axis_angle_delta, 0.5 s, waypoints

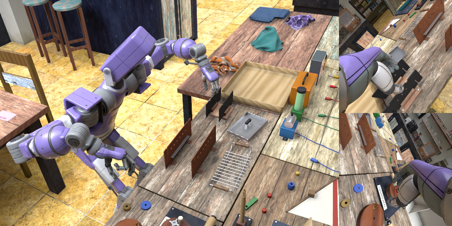R 420 -381 243, 28 -16 -95, 75 65 11, 42, tips 15 18 125, 24 75 126, 6 75 125, -10 40 66. L 419 379 161, 1 2 -100, -93 38 0, 42, tips 15 -18 124, 24 -75 125, 6 -76 126, -10 -40 66. Base. Camera 1077 -996 1153, -45 66 -60, 85 51 -8

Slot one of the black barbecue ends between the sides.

right position: 0.0 0.0 0.0; gripper: 4.2; thumb: 0.0 -0.1 0.0; index: 0.1 0.0 -0.1; middle: 0.0 0.0 0.0; ring: 0.0 0.0 0.0
left position: 0.0 3.8 -0.8; rotation: -0.08 0.01 1.00 19.9; gripper: 4.2; thumb: 0.0 0.0 0.0; index: 0.0 0.0 0.0; middle: 0.0 0.0 0.0; ring: 0.0 0.0 0.0
base: 0.0 0.0 0.0
